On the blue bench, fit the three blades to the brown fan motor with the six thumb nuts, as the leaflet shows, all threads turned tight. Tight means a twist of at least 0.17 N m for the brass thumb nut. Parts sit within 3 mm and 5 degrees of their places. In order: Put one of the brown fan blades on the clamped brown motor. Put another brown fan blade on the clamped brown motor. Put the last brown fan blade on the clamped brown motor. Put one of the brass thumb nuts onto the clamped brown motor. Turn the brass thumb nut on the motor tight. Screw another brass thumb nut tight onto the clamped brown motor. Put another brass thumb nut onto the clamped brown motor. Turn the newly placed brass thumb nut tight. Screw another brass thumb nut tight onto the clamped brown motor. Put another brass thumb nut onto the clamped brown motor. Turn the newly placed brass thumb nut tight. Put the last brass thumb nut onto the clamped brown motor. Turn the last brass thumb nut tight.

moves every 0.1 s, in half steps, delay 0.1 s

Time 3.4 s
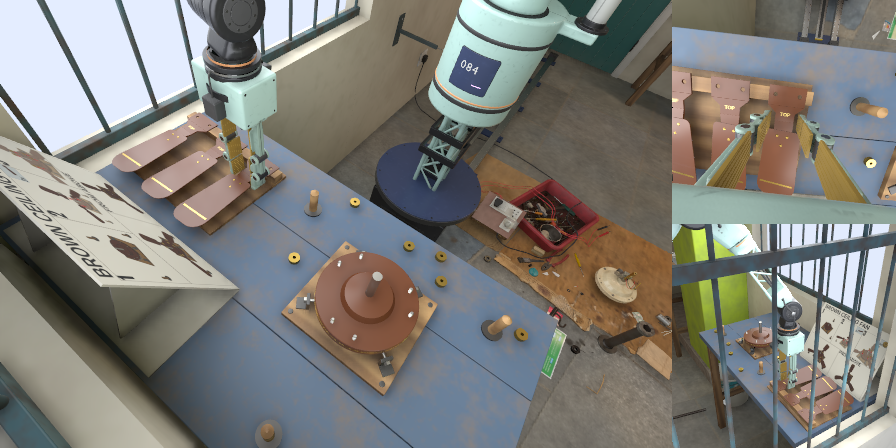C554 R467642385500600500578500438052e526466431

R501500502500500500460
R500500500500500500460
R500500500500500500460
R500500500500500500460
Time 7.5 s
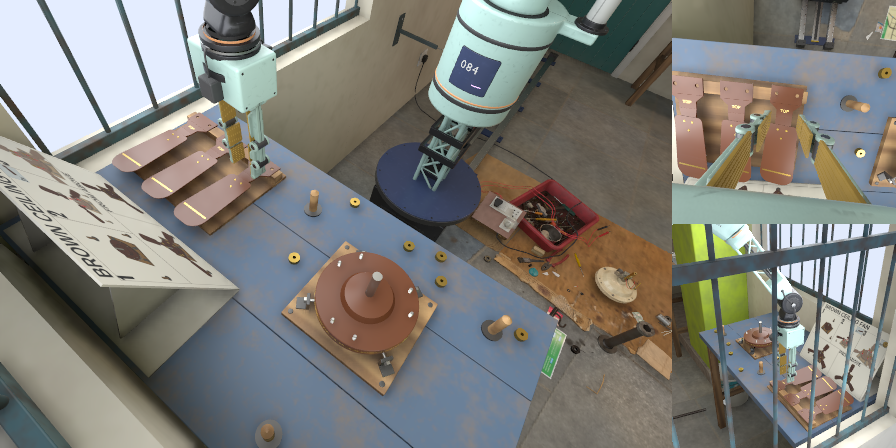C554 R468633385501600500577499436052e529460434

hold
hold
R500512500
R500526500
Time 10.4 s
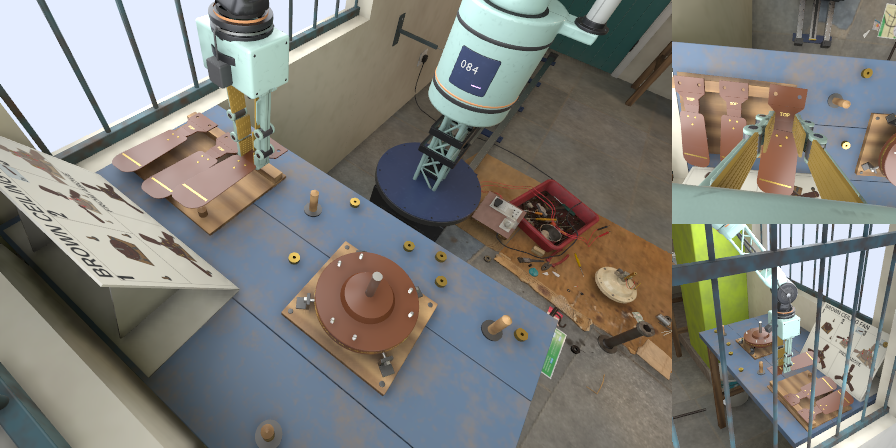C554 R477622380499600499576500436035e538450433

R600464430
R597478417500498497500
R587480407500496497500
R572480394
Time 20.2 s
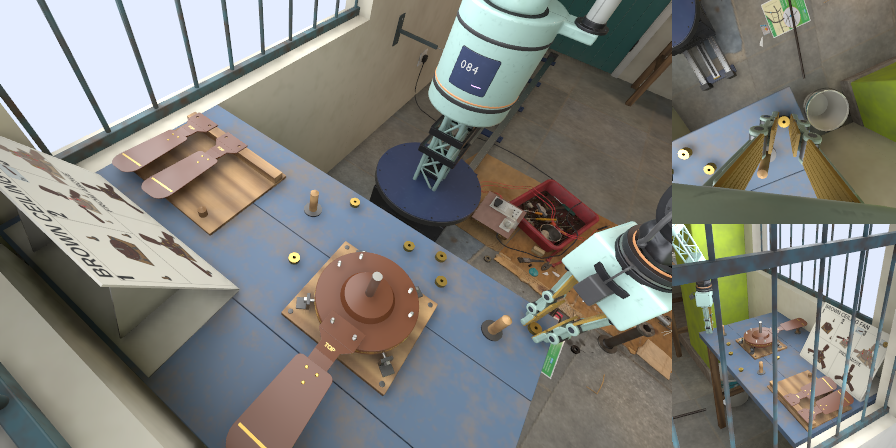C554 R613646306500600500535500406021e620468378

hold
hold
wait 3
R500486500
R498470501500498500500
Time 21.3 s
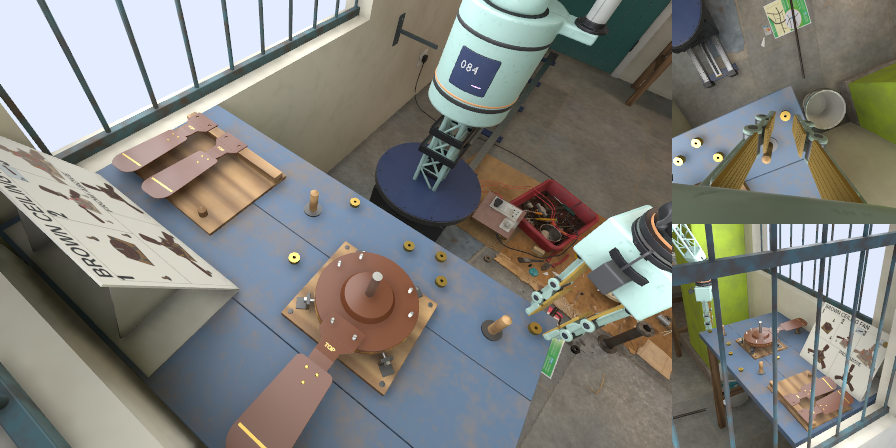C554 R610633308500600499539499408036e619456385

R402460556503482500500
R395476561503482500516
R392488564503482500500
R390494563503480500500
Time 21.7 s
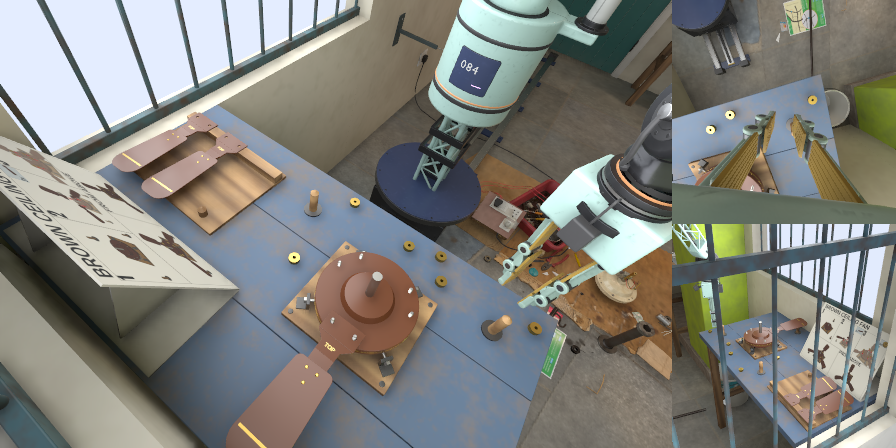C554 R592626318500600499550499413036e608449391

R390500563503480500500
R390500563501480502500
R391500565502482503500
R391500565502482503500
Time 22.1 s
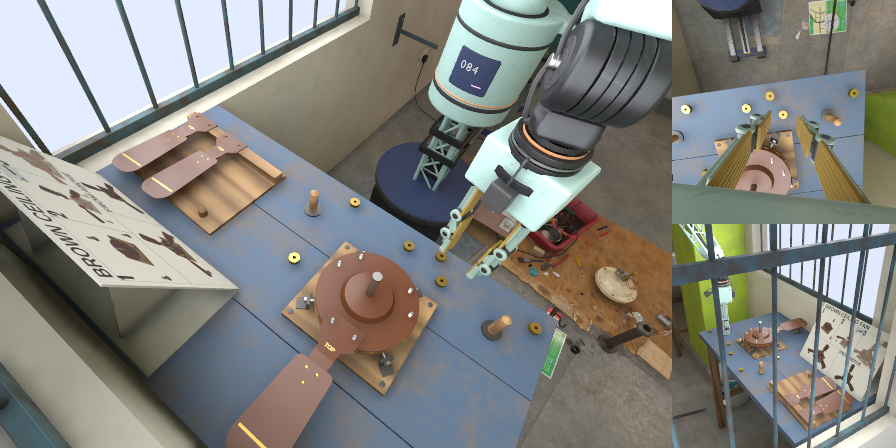C554 R566625333501600498564498423052e589445401

R391502565502480503500
R390502563502480503500
R391502562502484503500
R392502564502486503500
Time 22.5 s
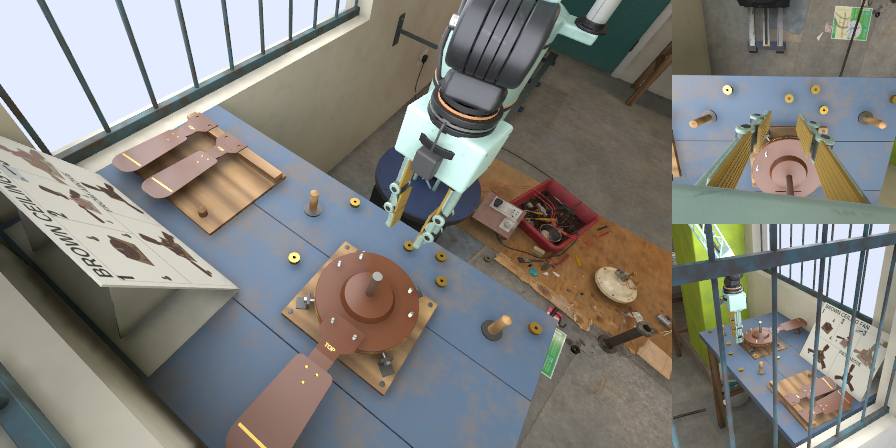C554 R542625347501600499574498433052e573445409

R391502565502490503500
R390500563
R391500562
R392502564
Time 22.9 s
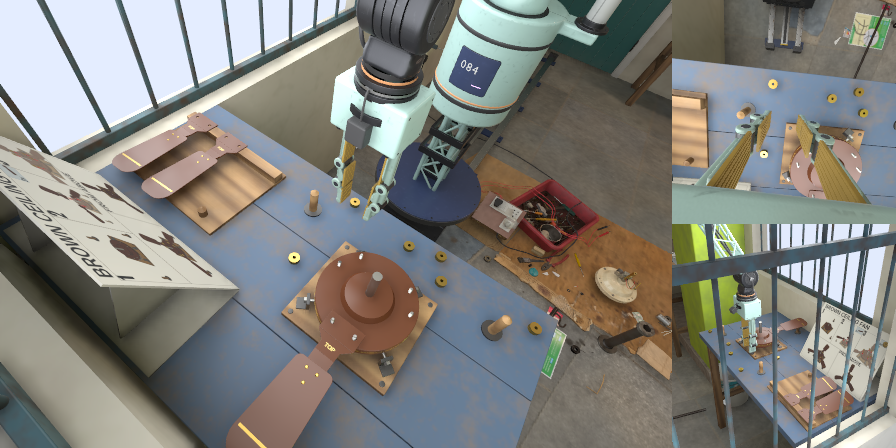C554 R519625360501600499578499438052e558446418

R392502564
R390502563
R390500563
R390500563
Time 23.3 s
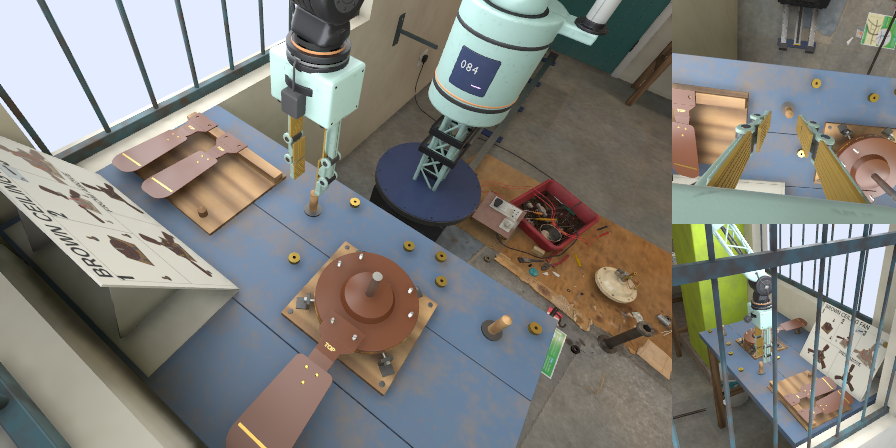C554 R495626374501600499578499437052e544449428

R391502562
R392504564
R391504565
R392504564
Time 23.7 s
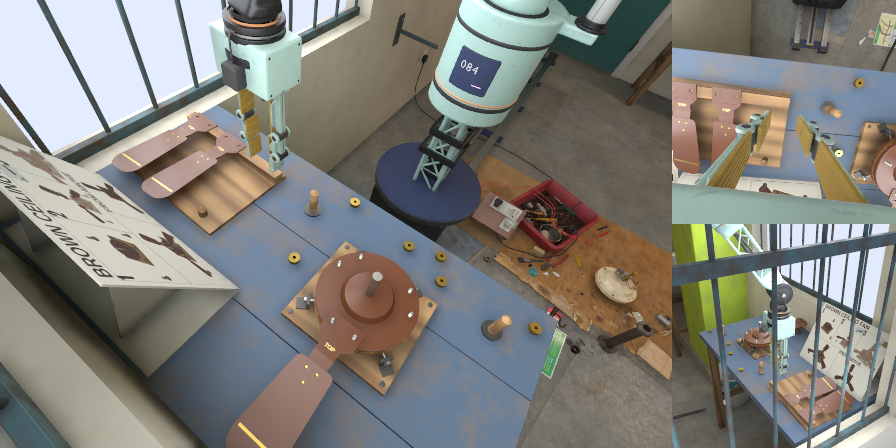C554 R472626387501600499578499437052e531454438

R400510557
R411516549
R433520537
R454526526
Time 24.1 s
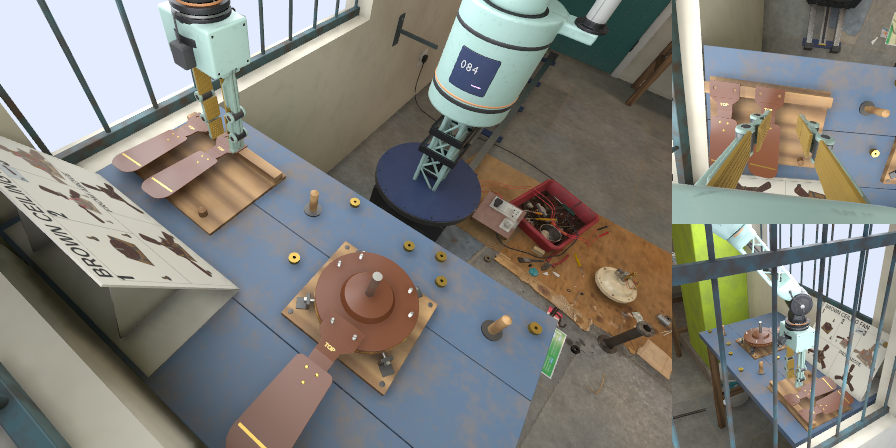C554 R452628399502600499578498437052e520461445

R477526513
R492522503
R500514497
hold
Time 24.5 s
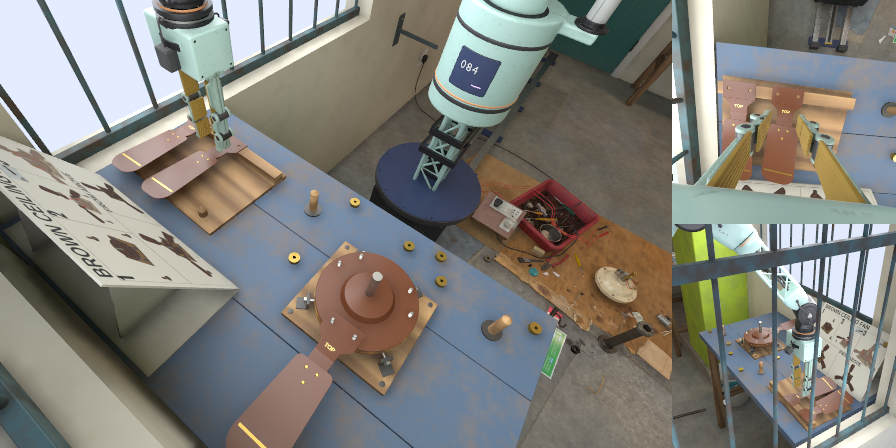C554 R447633402501600500578499437052e517464446

hold
R500498500
hold
hold
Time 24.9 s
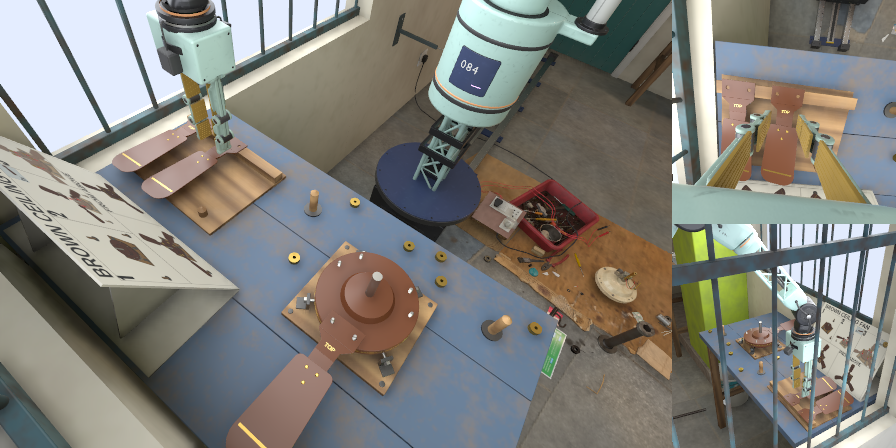C554 R447633402500600500578500437052e517464445

R500512497
R500526497500498500500
R500536497
R500536500
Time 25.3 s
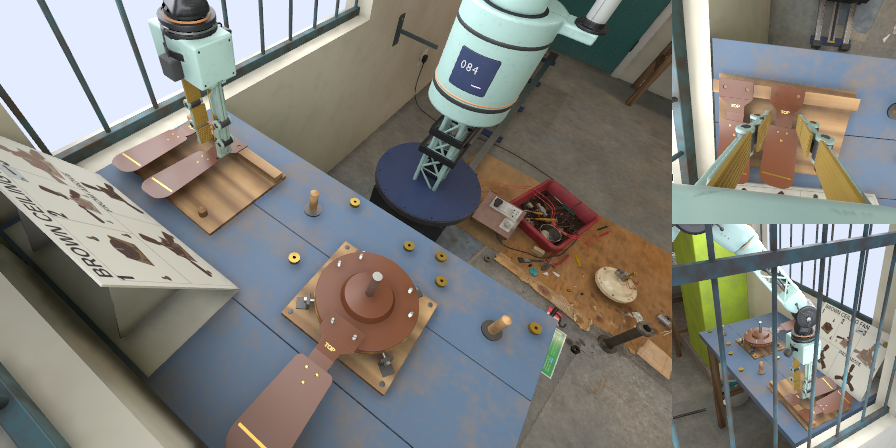C554 R447637401500600500578500438052e517466444

R501528502
R501516502
R500504500
hold
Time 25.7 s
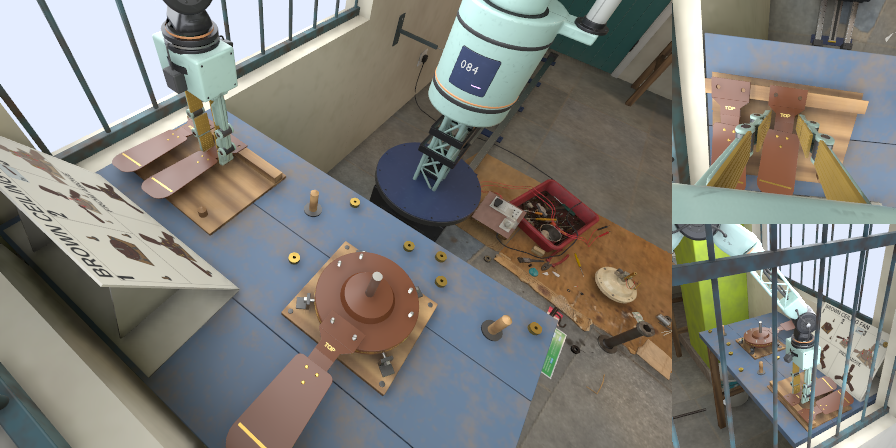C554 R447642401500600500578500438052e515470443

R500502500
R500500500500500500460
R500500500500500500460
R500500500500500500460
hold
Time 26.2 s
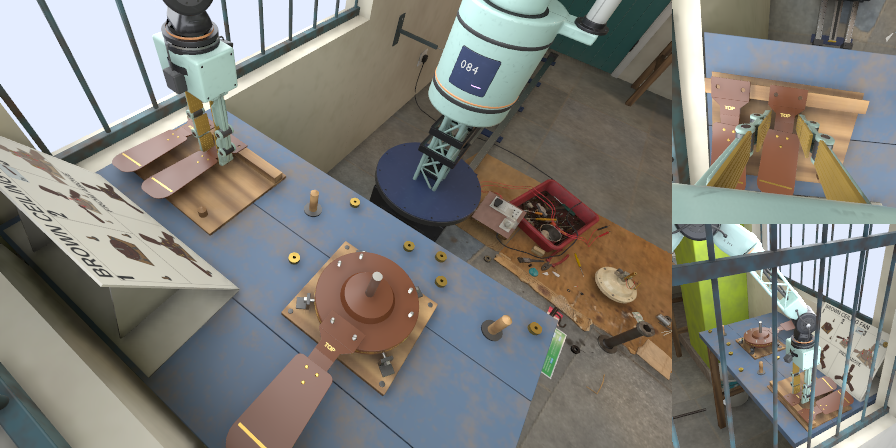C554 R447642401500600500578500438049e515470443

R500500500500500500460
R500500500500500500490
R500500500500500500490
R500500500500500500490
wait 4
R500486500
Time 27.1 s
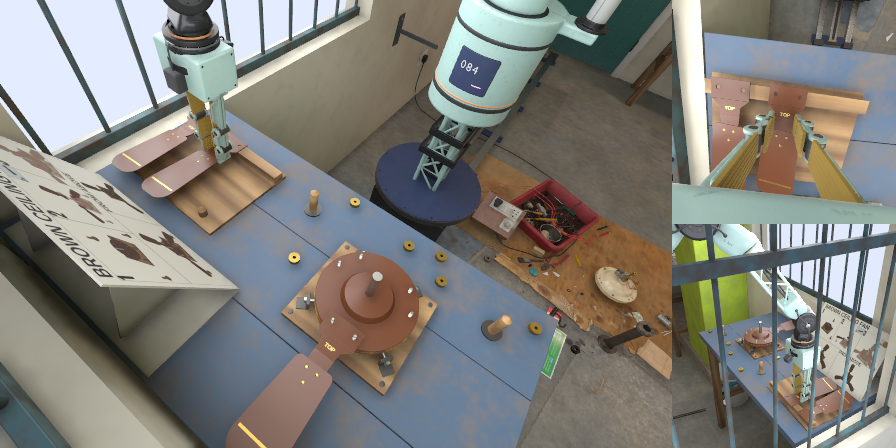C554 R447642401500600500578500438035e515470443

R502470499500496500500
R514452495500490500500
R530444487499484498500
R560448473502474499500
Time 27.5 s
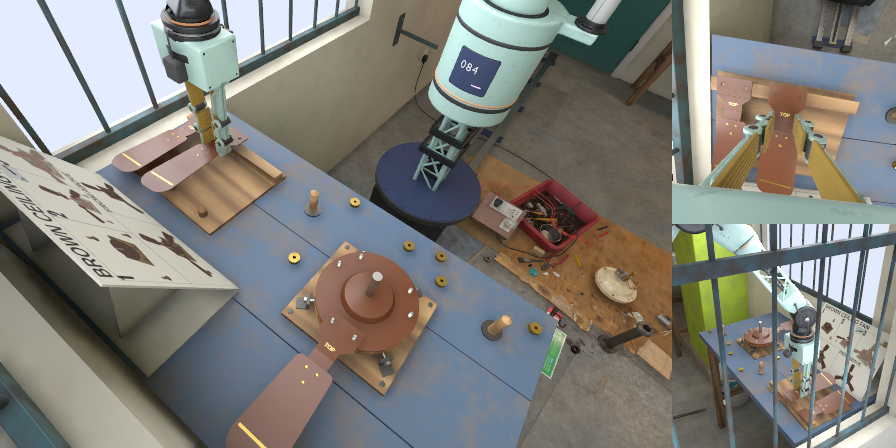C554 R449635401499600499581500442035e517466444

R589458461502464499500
R606472451502456499500
R612480451503452498500
R613488450502448496500
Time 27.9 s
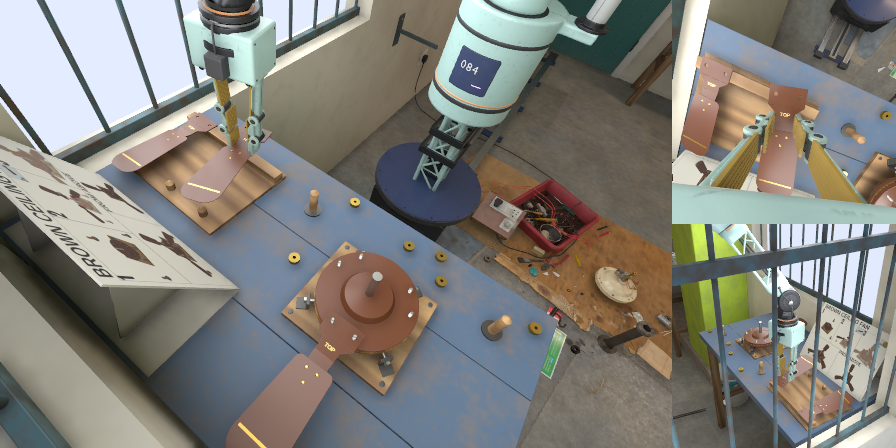C554 R468627392498600499594502467035e529454440

R615492449500446497500
R613492450499446496500
R613494447499446496500
R612494446499446496500
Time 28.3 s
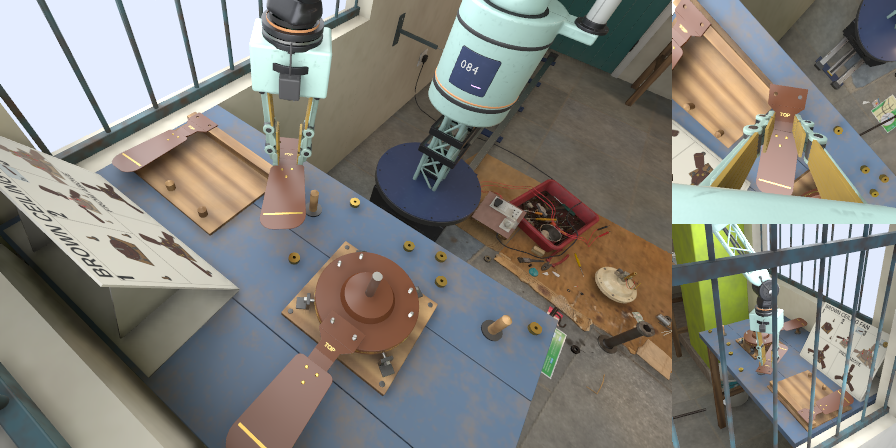C554 R493625381498600500600502507035e543446431

R611496444500446497500
R607496439500446497500
R604494432499446496500
R601494424499446496500
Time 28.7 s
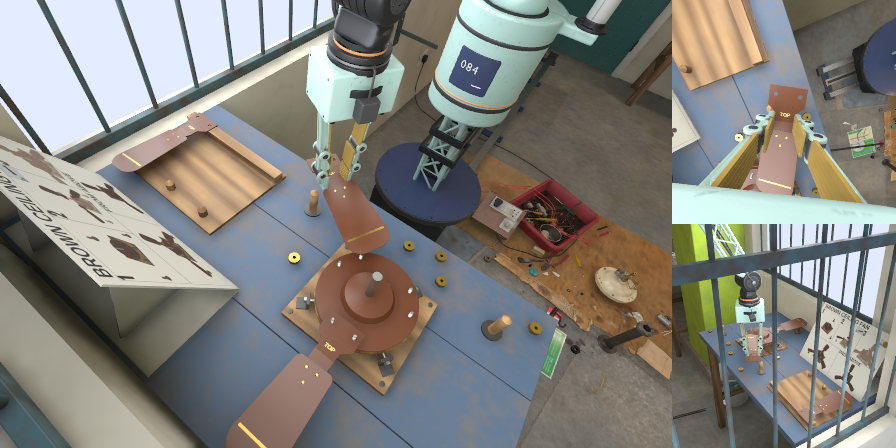C554 R516624369498600500589502546035e558442422

R597496419499446496500
R589496413500446497500
R582496406499448498500
R573496398498448497500
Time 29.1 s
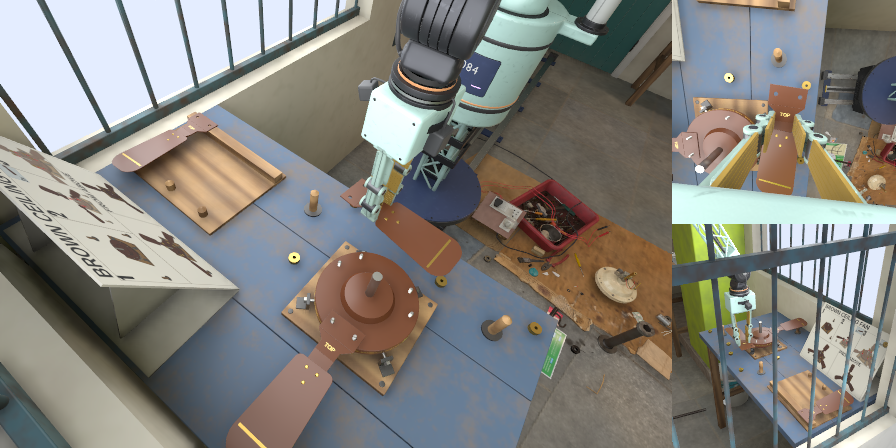C554 R536623351499600501563500578035e571443412

R566496393498448497500
R560498388498450497500
R555500389496454498500
R549504396494464499500
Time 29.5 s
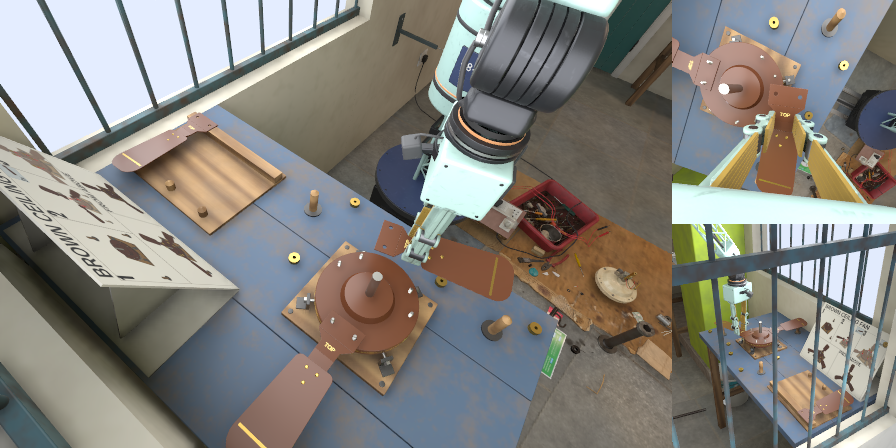C554 R551622328500600502529498596035e582449401

R543510408494474499500
R533518429494484499500
R520526451496492498500
R509528475
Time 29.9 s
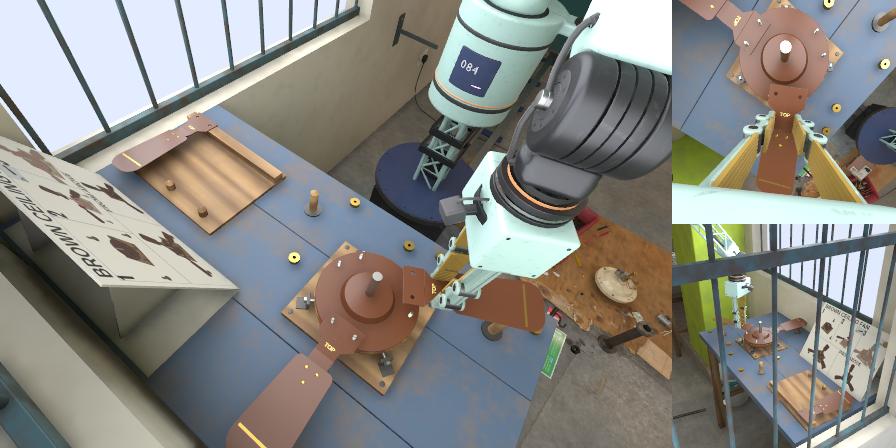C554 R559624311500600502512498599035e589458391

R502524493
R498512501
hold
hold
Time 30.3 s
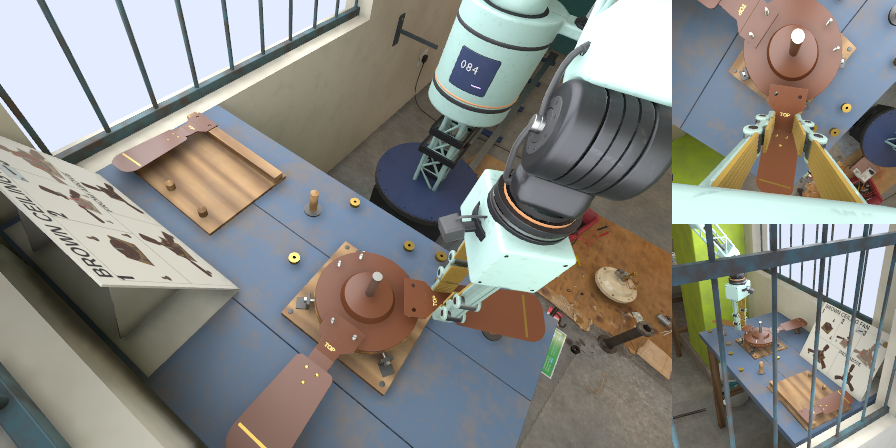C554 R560628309500600500512500599035e589462389

hold
R499500498
hold
hold
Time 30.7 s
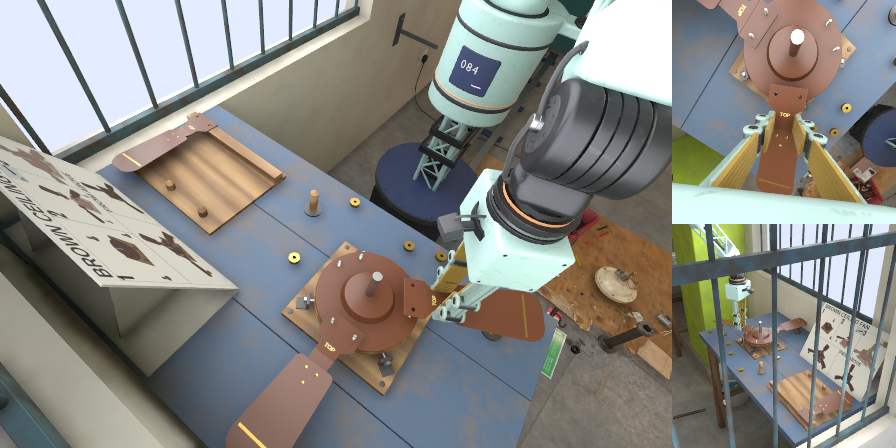C554 R560628309500600500512500599035e589462389

hold
R502506499
R502514499500498500500
R502518499
R500518500
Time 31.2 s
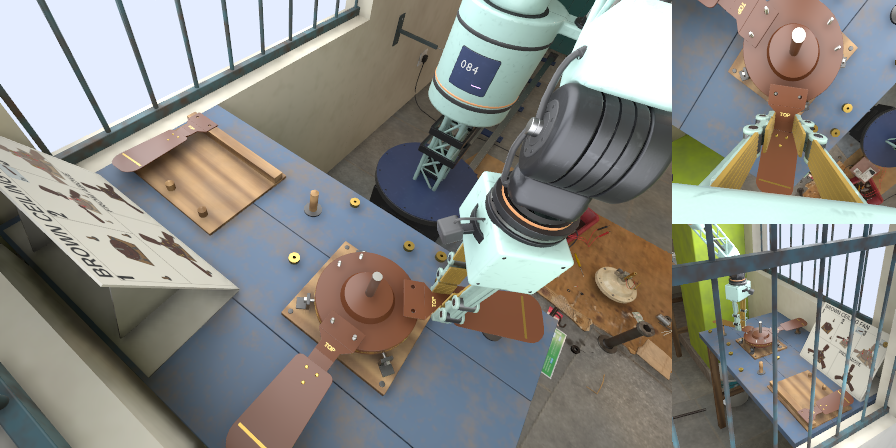C554 R560631309500600500511500599035e589464387

R500514500
R500512500
hold
hold
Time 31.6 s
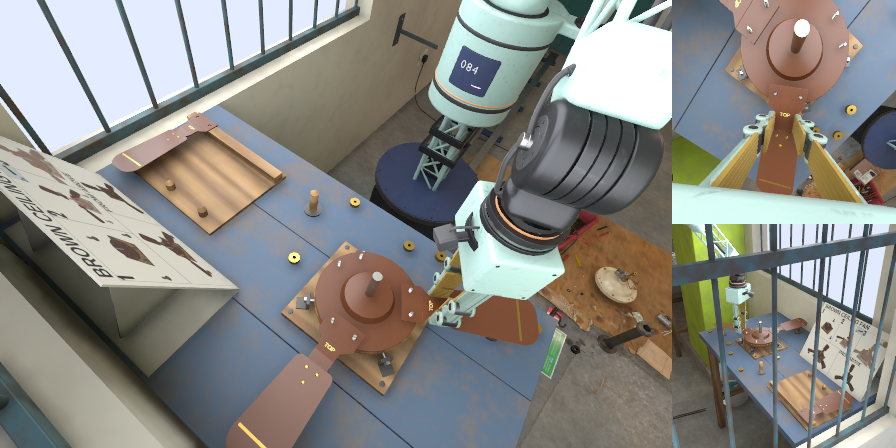C554 R560633309500600500511500599035e589465387

hold
hold
R500500500500500500517
hold
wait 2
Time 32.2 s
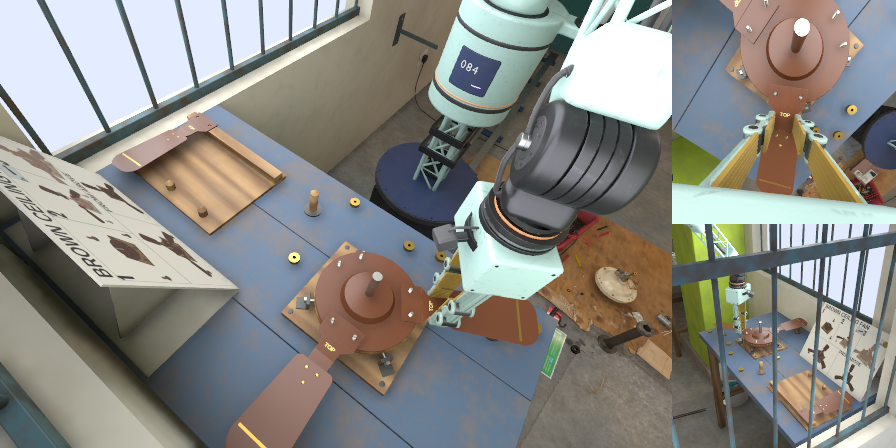C554 R560633309500600500511500599043e589465387

hold
hold
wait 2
R500486500500502500500
R498468501500506500500
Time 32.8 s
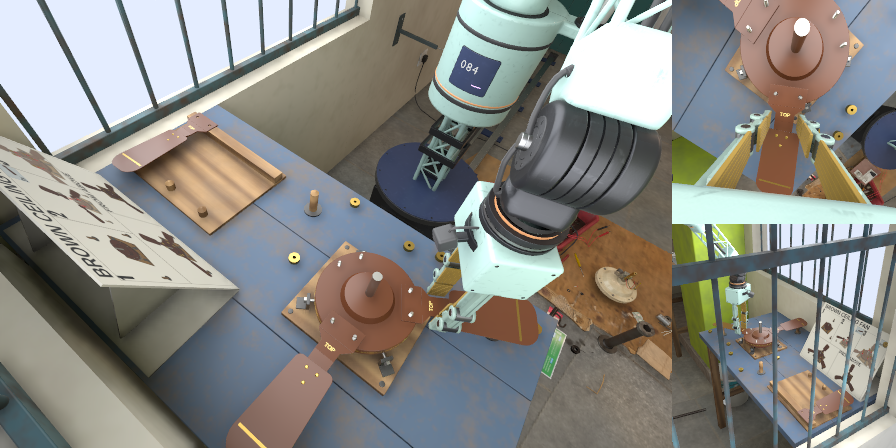C554 R560633309500600500511500599052e589465387

R494442505500514500500
R484430512500524500500
R459434535500538500500
R431450558502552499500
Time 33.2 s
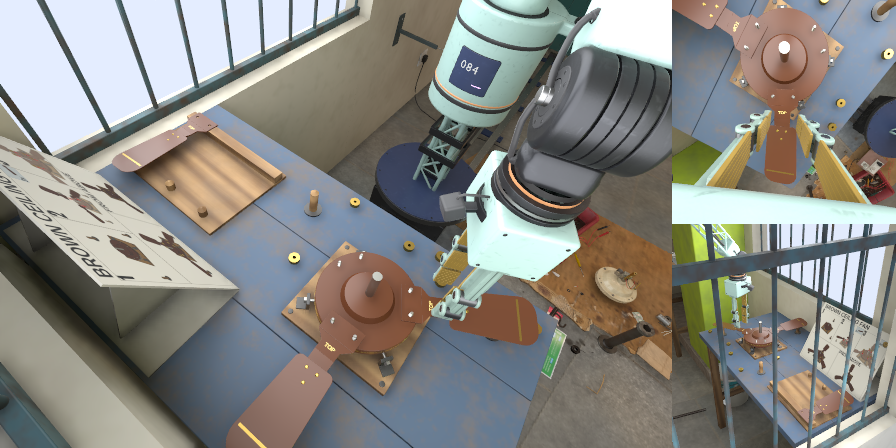C554 R556619312499600499529501596052e588455394

R410472573502562499500
R402490579502566499500
R400500583502568499500
R400506583502570499500
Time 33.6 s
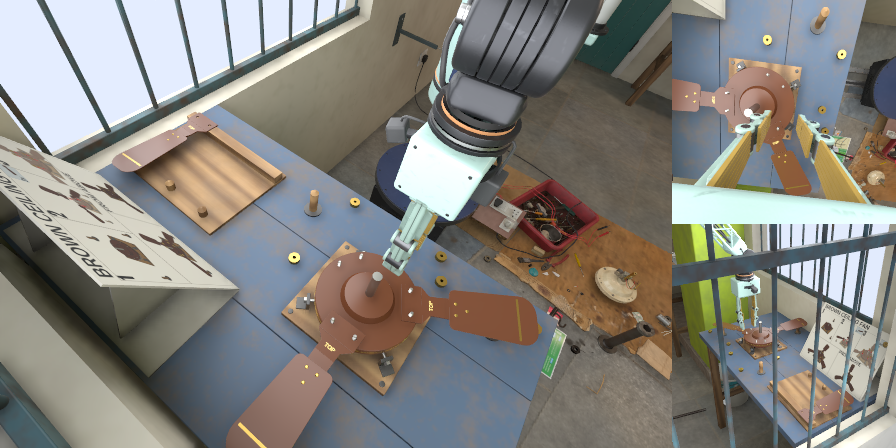C554 R536616329500600499571501571052e575449404

R400512583503570500500
R400514580503568500500
R400514580503568500500
R401512582504570502500
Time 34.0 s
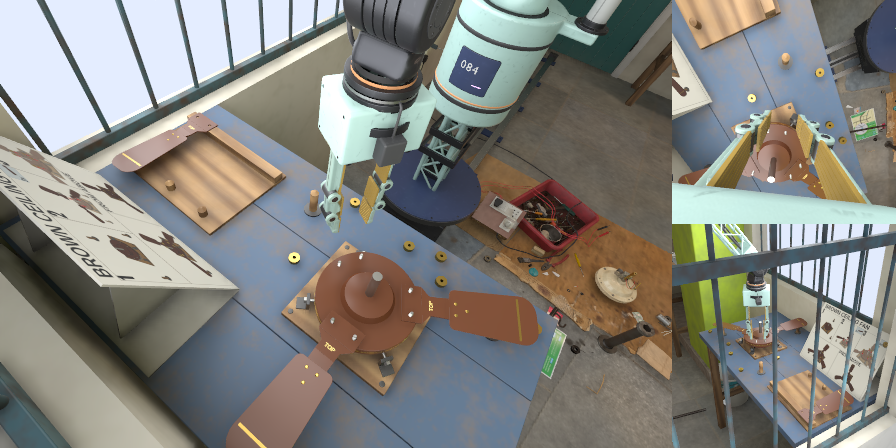C554 R514618346501600499597499526052e561448414

R401512582502570503500
R401512582502568503500
R401514582501568502500
R400514580503566500500
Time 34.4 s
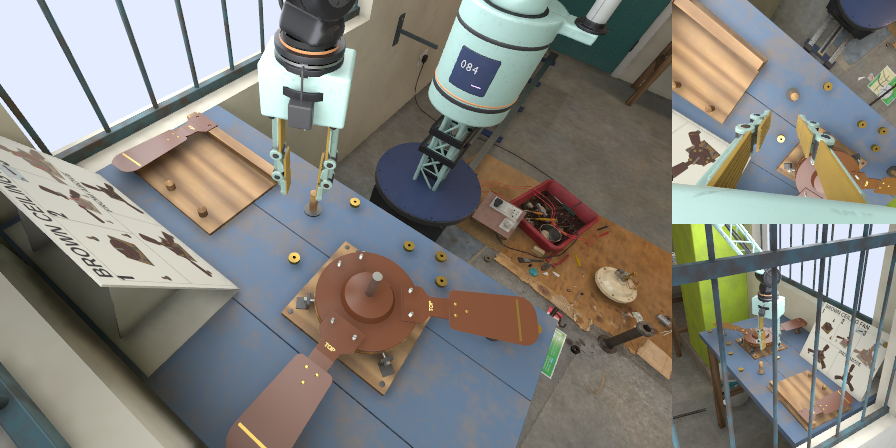C554 R496620362501600499598499480052e551449421

R399514581504560502500
R400514580502550503500
R401512582501534504500
R401512582501518504500
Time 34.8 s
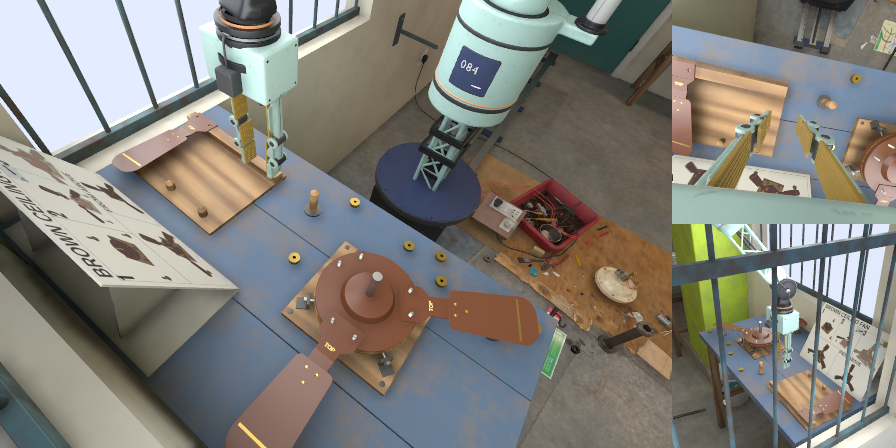C554 R471624381501600499580498440052e533454434

R401514582
R400514580
R399514581501500502500
R400516580
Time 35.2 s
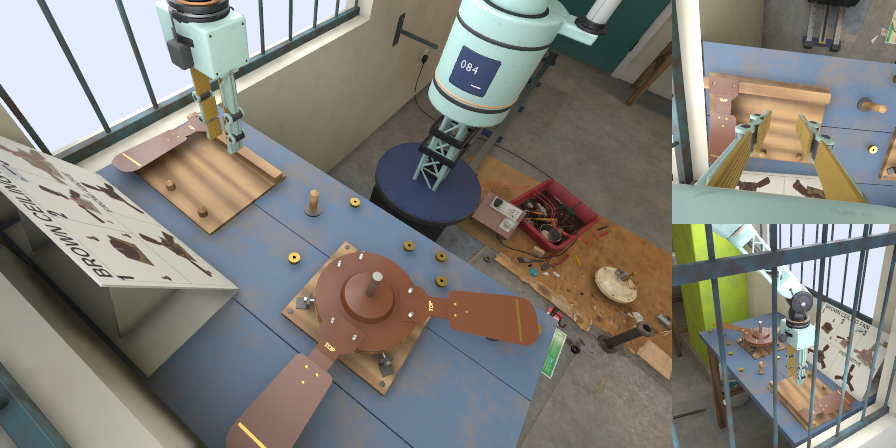C554 R453626397501600499578498437052e524458442

R406518578
R416516571
R429516558
R443516544
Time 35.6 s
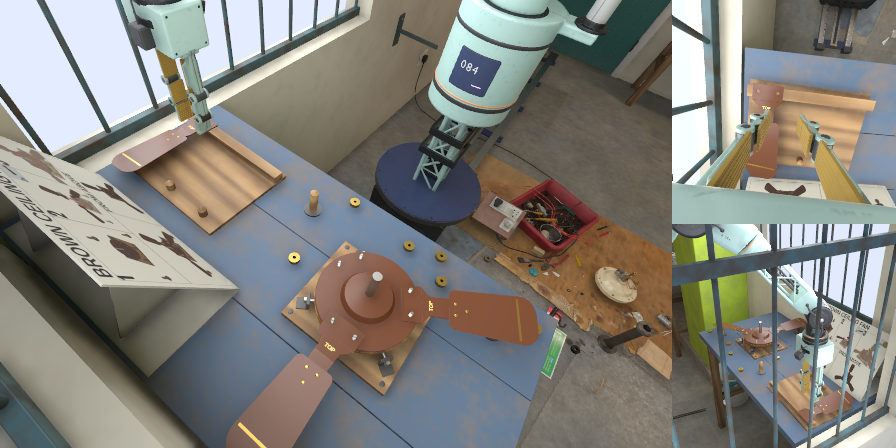C554 R432630414502600499578498437052e509468455

R467518526
R486518511
R498512501
hold
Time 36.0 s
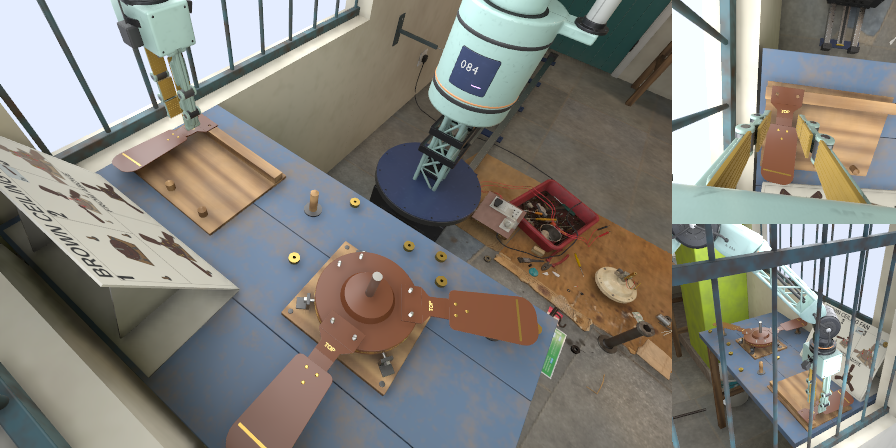C554 R427634418501600499578498437052e506472457

hold
hold
hold
R500512497
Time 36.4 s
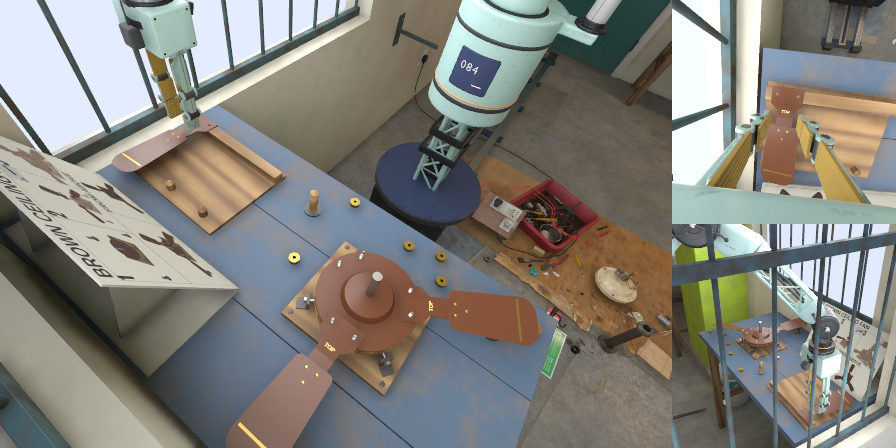C554 R427633418500600499578499437052e507471457

R500526497
R500536497
R502534499501498502500
R502524499
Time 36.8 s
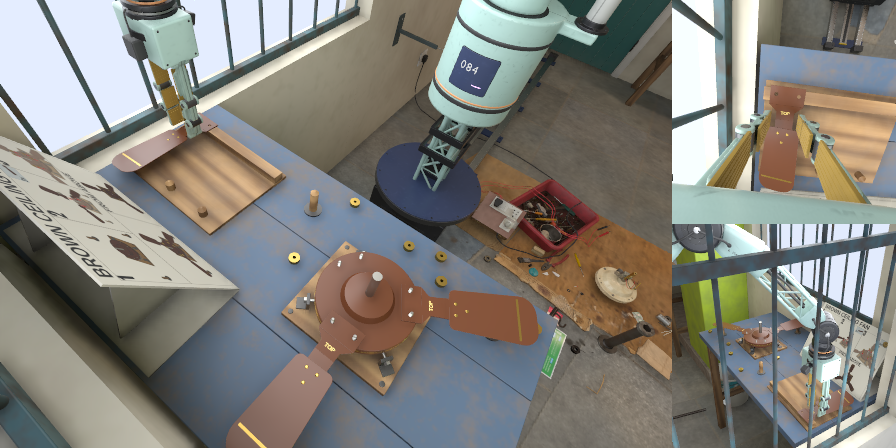C554 R427639417501600500578499437052e505474456

R502518499
hold
R500502500
hold
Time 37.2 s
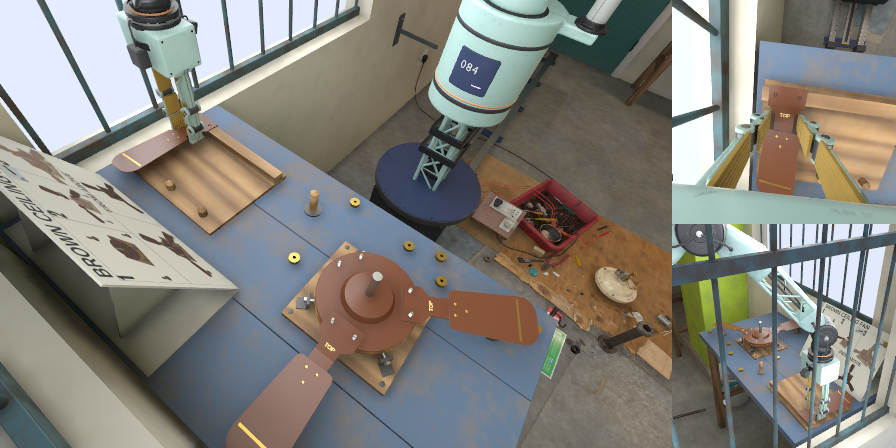C554 R427642417500600500579500438052e505477455

R500500500500500500460
R500500500500500500460
R500500500500500500460
R500500500500500500460
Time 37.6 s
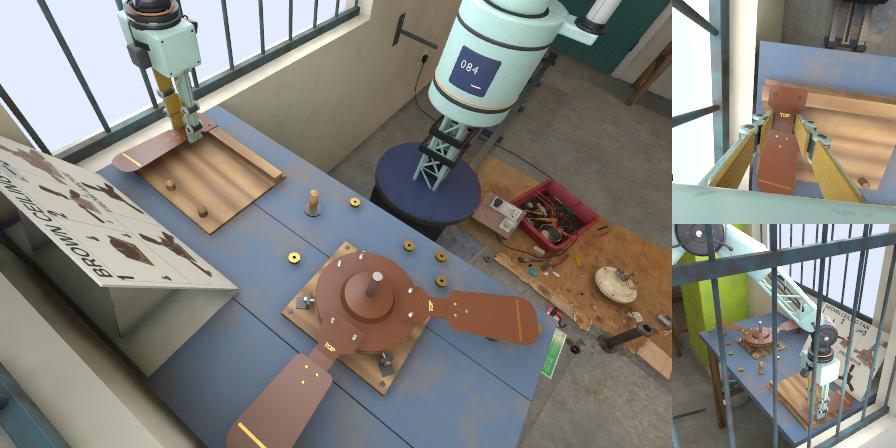C554 R427642417500600500579500438035e505477455

R500500500500500500465
hold
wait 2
R502488499500502500500
R506476495500506500500
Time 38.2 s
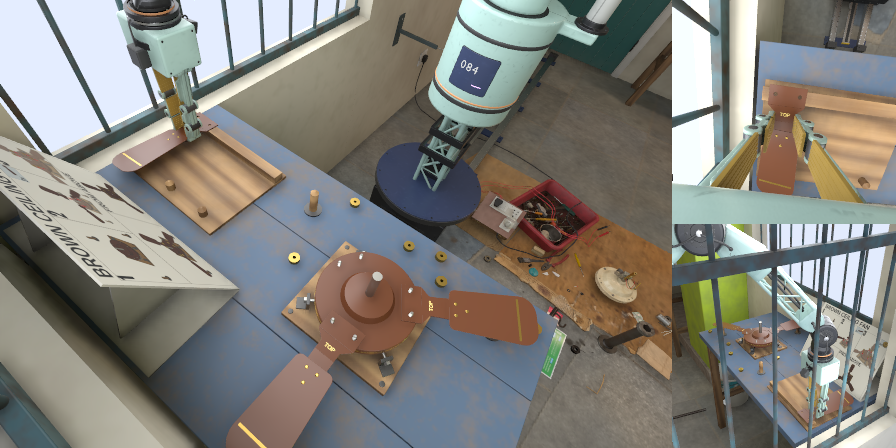C554 R427641417500600500578500438035e505476455

R526470478500514500500
R548474458500524500500
R570476440500538500500
R581478432500550497500
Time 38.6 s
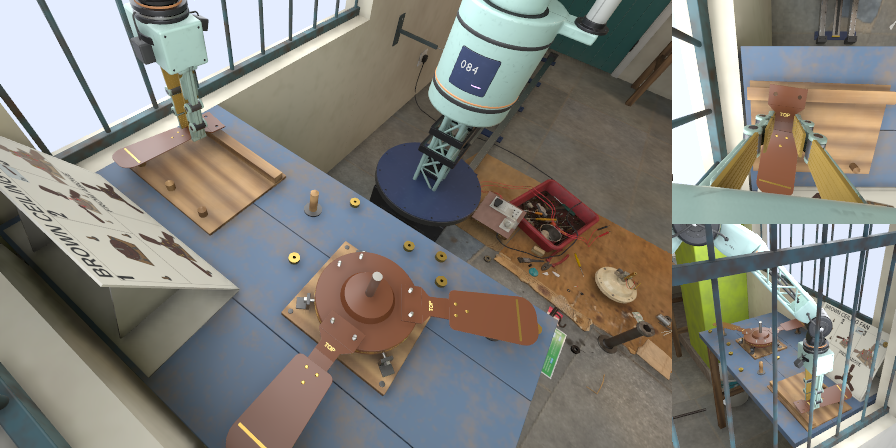C554 R434636411499600500569500427035e509471452

R582482429500556497500
R580486430500556497500
R580488433498556497500
R577490433498558497500
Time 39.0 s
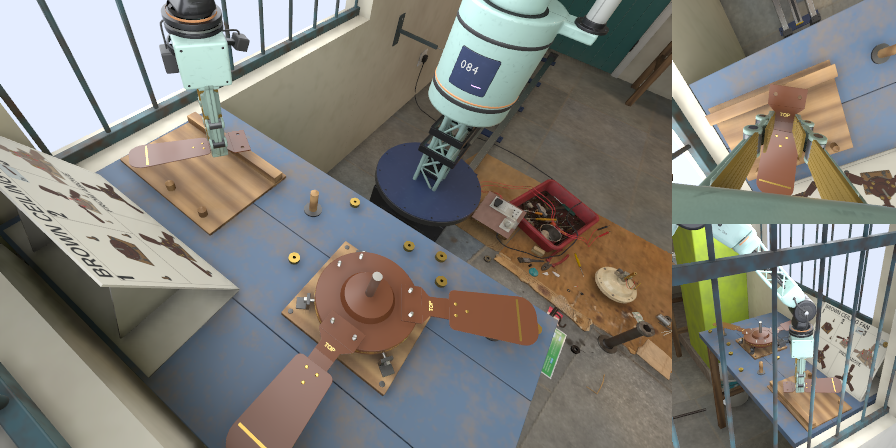C554 R452633396499600500533501406035e520464442

R578492434498558497500
R580492433500558497500
R580488433499558498500
R578488431499558498500
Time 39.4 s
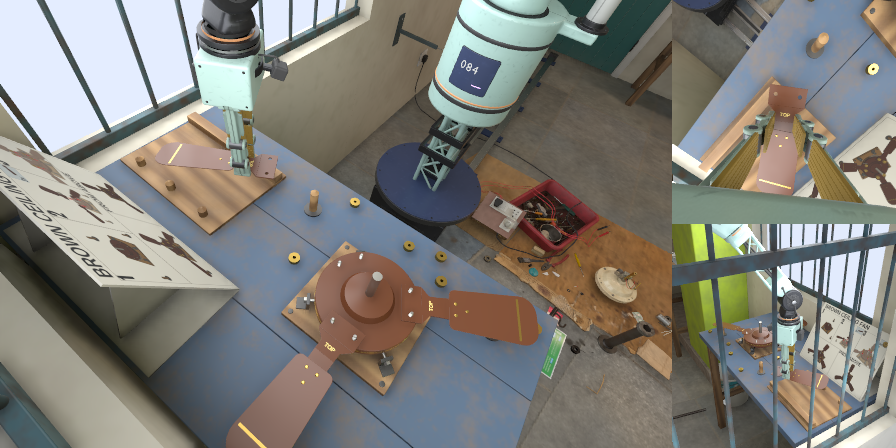C554 R469631382499600500489500401035e530459433

R578490434498558497500
R580492433498558497500
R578490434499556498500
R578490431499556498500
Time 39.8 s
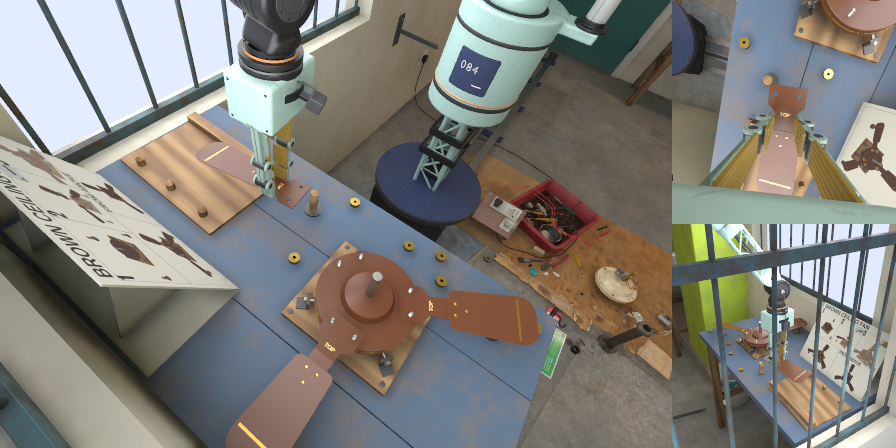C554 R486629367499600500448500415035e540456424

R580490430499558498500
R583492431499556498500
R583494431499550498500
R578496434499542498500
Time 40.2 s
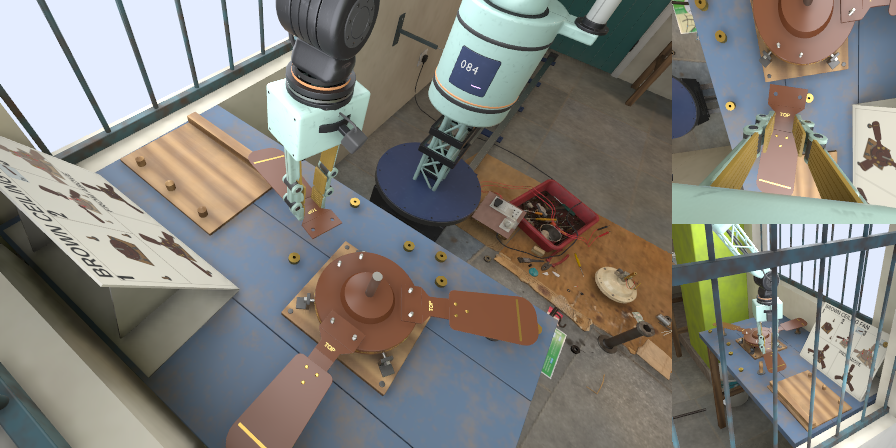C554 R503627352499600500417499444035e552455415

R565498444499528498500
R550502456498514497500
R529510475498506497500
R511514489
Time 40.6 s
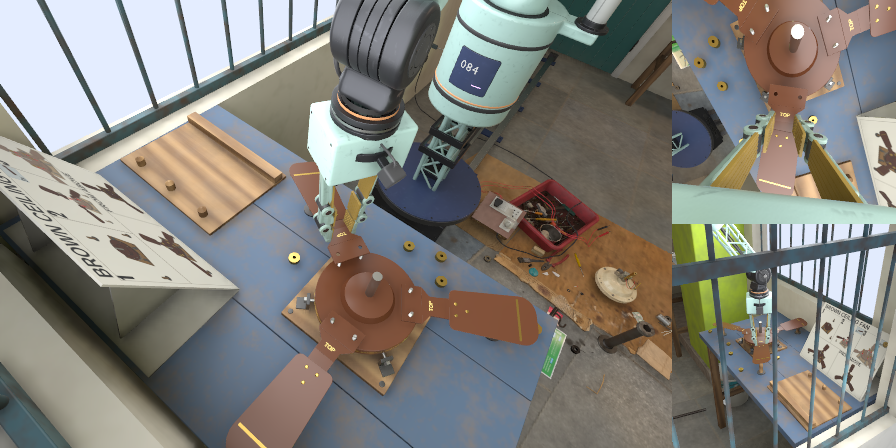C554 R517627341499600501408500460035e561455408

hold
R500502500
hold
hold
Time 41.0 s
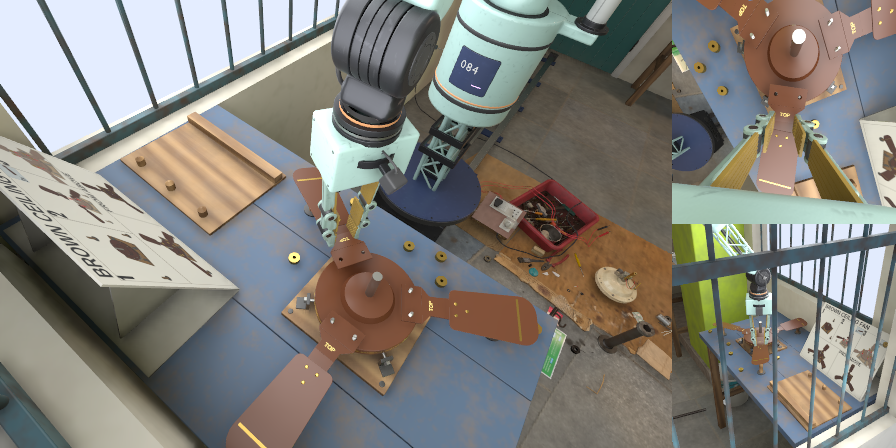C554 R517629341500600500408500461035e561456407

hold
R498504501
R498512501
R498518501
R500518500
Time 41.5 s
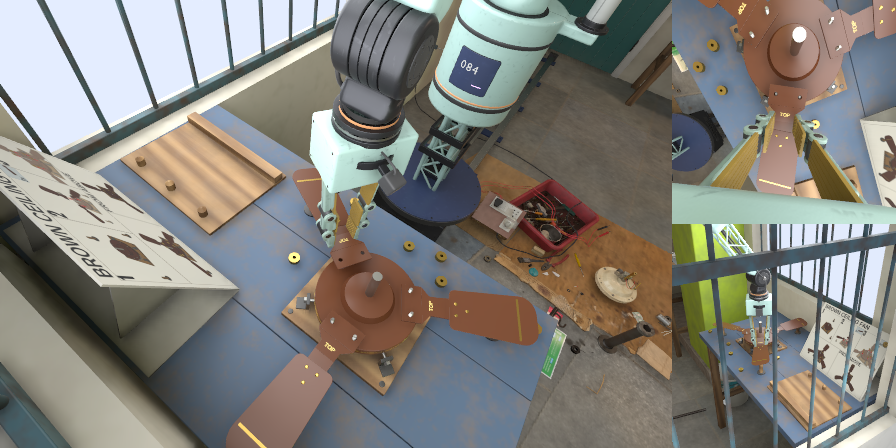C554 R517631341500600500408500461035e561458406

R501514502
R501510502
R500506500
hold
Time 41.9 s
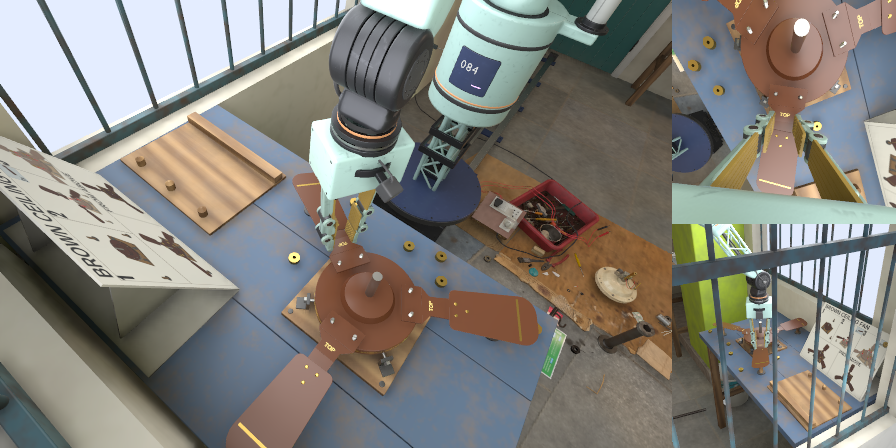C554 R517633341500600500408500461035e560459405

hold
hold
R500502500500498500517
hold
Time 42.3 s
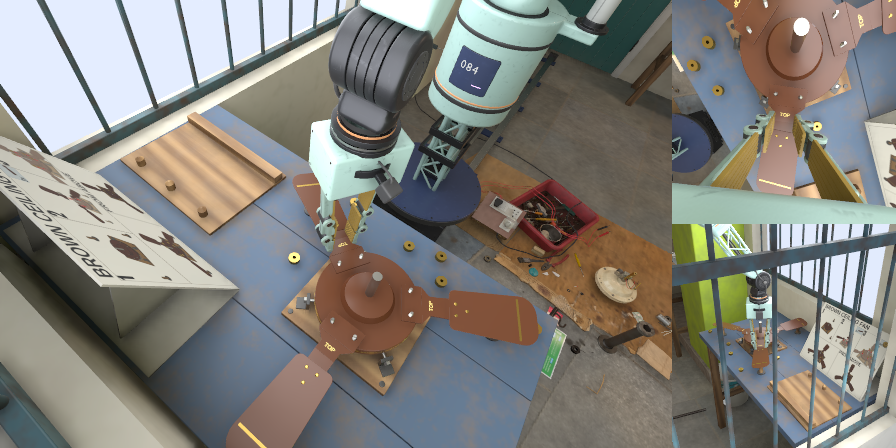C554 R517633341500600500408500460035e560459405

hold
R500500500
hold
hold
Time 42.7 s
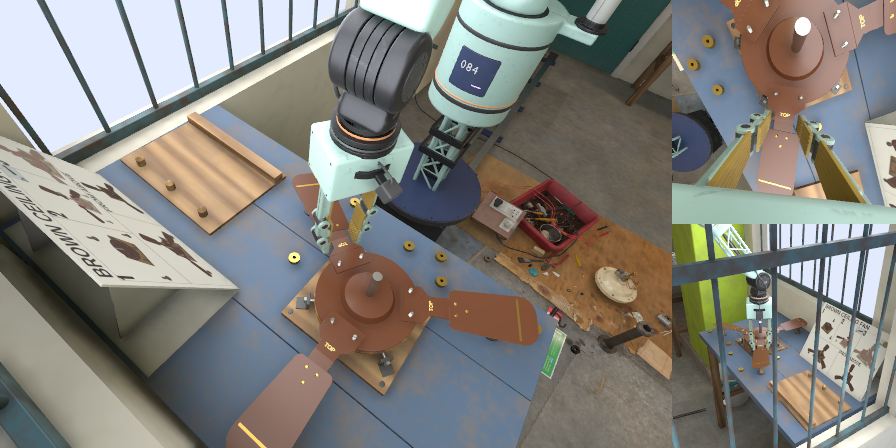C554 R517634341500600500408500460052e560460405

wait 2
R500486500
R500472500500498500500
R498458501500480500500
R496458501500460500484
